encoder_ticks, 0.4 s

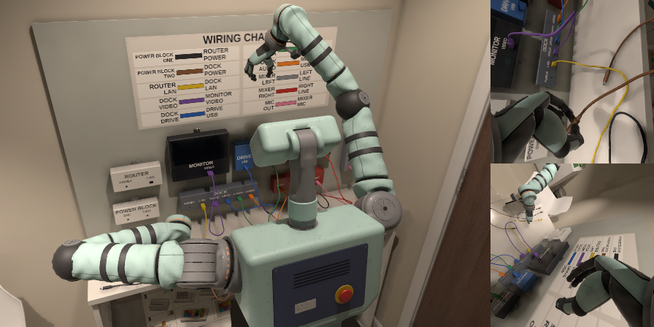R joints 141 42 -63 48 143 -121 2, 525 -80 620, 45 -30 -84, 28 94 -19, 31, tips 13 17 105, 17 61 105, 4 61 105. L joints 55 80 -63 138 51 -86 72, 447 265 89, 23 41 -88, -88 48 0, 0, tips 15 -30 90, 17 -47 92, 5 -38 53. Torso joints 206. Base. Camera -511 346 921, 82 -30 -48, -34 -94 1
3649,2530,1332,2597,3671,668,2070,31,13,17,105,17,61,105,4,61,105,2671,2953,1332,3624,2625,1067,2864,0,15,-30,90,17,-47,92,5,-38,53,206,0,0,2048

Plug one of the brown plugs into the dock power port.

3649,2530,1332,2596,3671,668,2069,31,13,17,104,18,61,106,4,61,105,2678,2980,1340,3612,2629,1107,2820,0,16,-38,86,16,-39,87,5,-38,53,206,0,0,2048
